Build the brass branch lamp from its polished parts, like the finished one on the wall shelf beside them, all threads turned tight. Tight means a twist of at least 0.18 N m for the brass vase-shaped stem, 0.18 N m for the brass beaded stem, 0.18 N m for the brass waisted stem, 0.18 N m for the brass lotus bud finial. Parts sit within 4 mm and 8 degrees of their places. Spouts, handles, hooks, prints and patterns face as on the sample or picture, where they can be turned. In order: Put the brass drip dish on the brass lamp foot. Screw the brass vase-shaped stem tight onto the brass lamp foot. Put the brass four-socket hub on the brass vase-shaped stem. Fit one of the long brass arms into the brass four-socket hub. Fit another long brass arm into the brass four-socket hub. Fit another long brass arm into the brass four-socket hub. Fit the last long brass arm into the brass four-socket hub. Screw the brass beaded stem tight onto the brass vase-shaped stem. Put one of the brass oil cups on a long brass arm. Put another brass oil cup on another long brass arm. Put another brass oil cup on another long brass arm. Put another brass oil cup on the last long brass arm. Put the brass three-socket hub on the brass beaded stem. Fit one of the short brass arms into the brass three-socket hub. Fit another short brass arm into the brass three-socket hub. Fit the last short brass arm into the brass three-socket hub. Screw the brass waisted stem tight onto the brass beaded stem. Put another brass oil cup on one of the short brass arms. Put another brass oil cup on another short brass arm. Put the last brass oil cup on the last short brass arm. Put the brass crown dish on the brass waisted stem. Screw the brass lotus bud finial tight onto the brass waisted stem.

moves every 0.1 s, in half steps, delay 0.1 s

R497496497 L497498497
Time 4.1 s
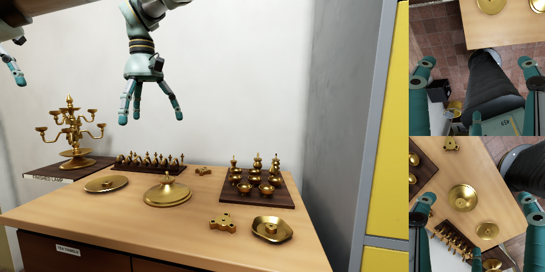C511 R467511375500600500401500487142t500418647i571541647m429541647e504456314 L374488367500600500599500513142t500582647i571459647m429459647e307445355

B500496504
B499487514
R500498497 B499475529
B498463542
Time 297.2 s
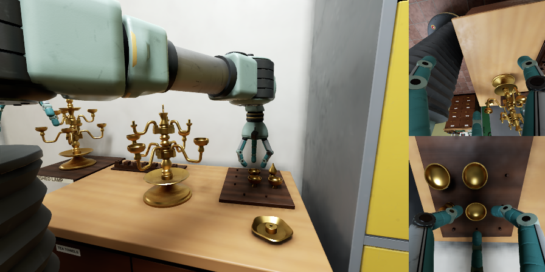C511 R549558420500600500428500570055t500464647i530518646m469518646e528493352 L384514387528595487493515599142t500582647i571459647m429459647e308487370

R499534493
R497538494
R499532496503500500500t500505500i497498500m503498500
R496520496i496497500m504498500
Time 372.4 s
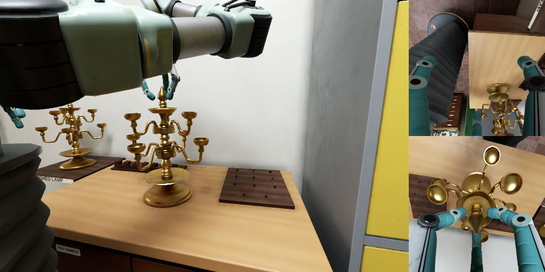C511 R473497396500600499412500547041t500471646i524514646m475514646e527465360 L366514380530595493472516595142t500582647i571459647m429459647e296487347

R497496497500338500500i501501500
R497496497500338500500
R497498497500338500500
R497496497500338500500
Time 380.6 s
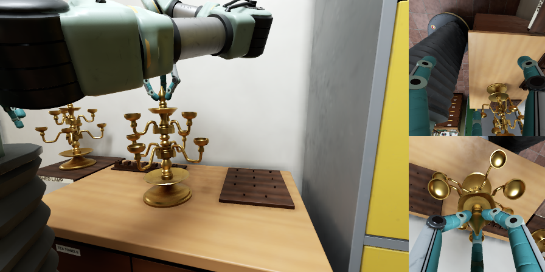C511 R473498396500600499410500544021t500482646i517508646m484510646e527466360 L366514380530595493472516595142t500582647i571459647m429459647e296487347

R497496497501524499500t501522487m521475481
Rt501522487
Rt501522487i466496479
Rt501522487
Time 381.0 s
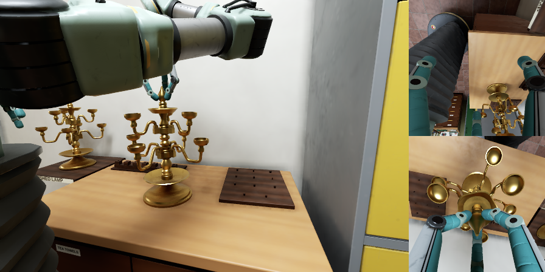C511 R473498396500600500415500553021t500482646i517508646m484510646e527466360 L366514380530595493472515595142t500582647i571459647m429459647e296487347

Rt501522488i465496479m520474481
Rt501522488
R497494497500504500500t501522488
R497494497500514500500t501522488
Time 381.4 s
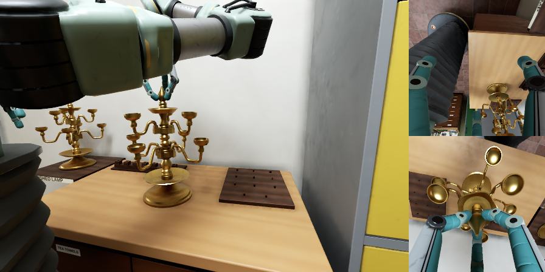C511 R473498396500600500416500554021t500482646i516508646m484510646e527466360 L366514380530595493472515595142t500582647i571459647m429459647e296487347

R497494497500524500500t501522488
R497494497500524500500t501522488
Rt501522488
Rt501522488i465497480m520473481
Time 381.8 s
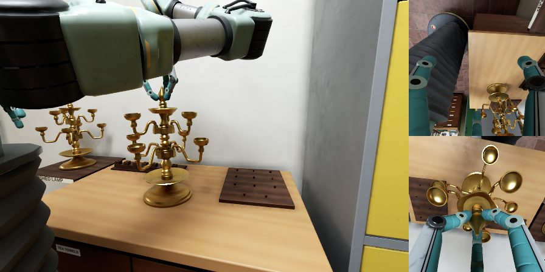C511 R473498396500600500421500561021t500482646i516508646m484510646e527466360 L366514380530595493472516595142t500582647i571459647m429459647e296487347

Rt501522488
Rt501522488
Rt501522488
Rt501517491i472495484m519480485
Rt500506498i491498497m506493497
R497496497500502500500t500499500i500501500m499500500
R497496497t500498500i501502500m498501500
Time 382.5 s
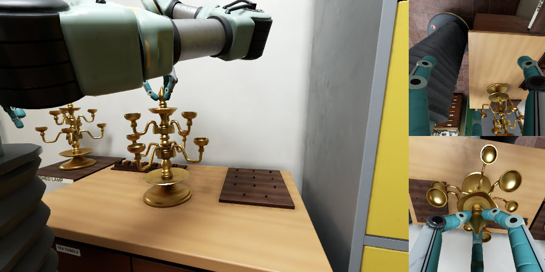C511 R473497396500600500422500562022t500481646i517507646m484511646e527466360 L366514380530595493472515595142t500582647i571459647m429459647e296487347

R497496497t500497499i502503499m497501499
R497494497t500497499i503503499m497501499
R497490497m497501500
R499474496i503502500
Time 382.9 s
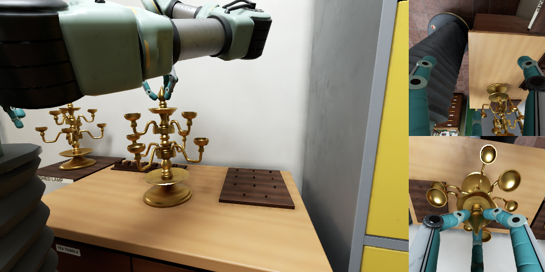C511 R473497396500600500422500563029t500478646i519510646m481512646e527466360 L366514380530595493472515595142t500582647i571459647m429459647e296487347

R499456496t500495501i505504501m495502501e490468498
R498430489t500486501i511508501m488506501e488444490
R495412477i510507500m489506500e484422480
R491414452e493430471
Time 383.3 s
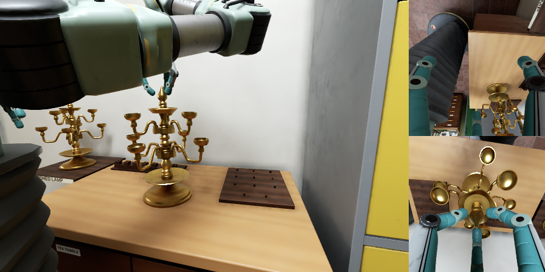C511 R473493396500600500422500563042t500471646i525514647m475515647e526463360 L366514380530595493472516595142t500582647i571459647m429459647e296487347

R486430420t500497500e501442463
R482462386e514470462
R479490365
R480510361
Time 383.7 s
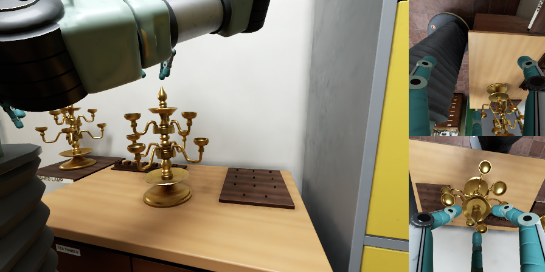C511 R472482387500600500422500563059t500463647i532519646m467519646e526453355 L366514380530595493472516595142t500582647i571459647m429459647e296487347

R482518375
R487516403
R490510436
R493504463
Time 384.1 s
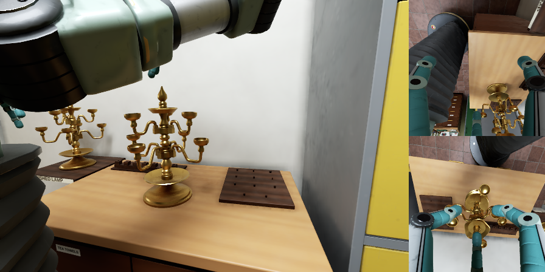C511 R469483368500600500422500563059t500462647i532519646m467519646e530455351 L366513380530595493472515595142t500582647i571459647m429459647e296487347

hold
hold
hold
hold
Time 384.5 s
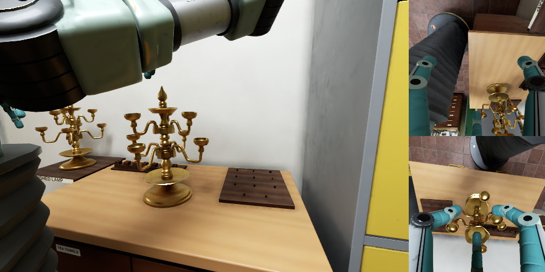C511 R468484364500600500422500563059t500462647i532519646m467519646e530456351 L366514380530595493472516595142t500582647i571459647m429459647e296487347

hold
hold
R497500497
hold
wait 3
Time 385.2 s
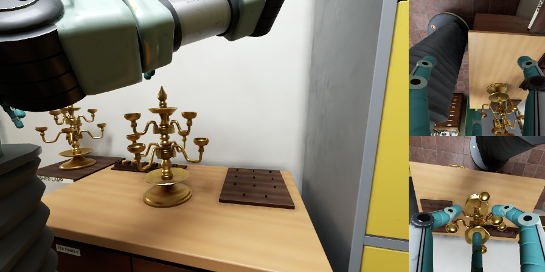C511 R468485364500600500422500563059t500462647i532519646m467519646e530456351 L366514380530595493472515595142t500582647i571459647m429459647e296487347

hold
hold
hold
hold
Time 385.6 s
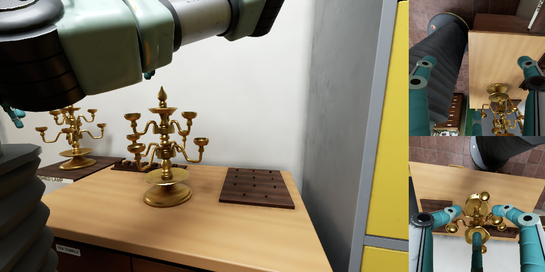C511 R468485364500600500422500563059t500462647i532519646m467519646e530456351 L366514380530595493472515595142t500582647i571459647m429459647e296487347

hold
hold
hold
hold
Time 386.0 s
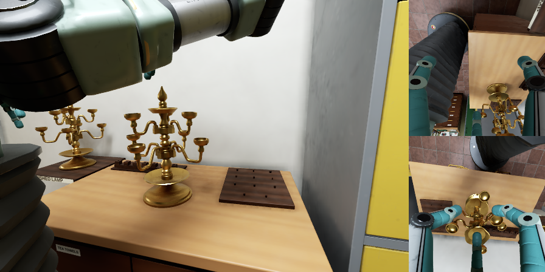C511 R468485364500600500422500563059t500462647i532519646m467519646e530456351 L366514380530595493472515595142t500582647i571459647m429459647e296487347

done
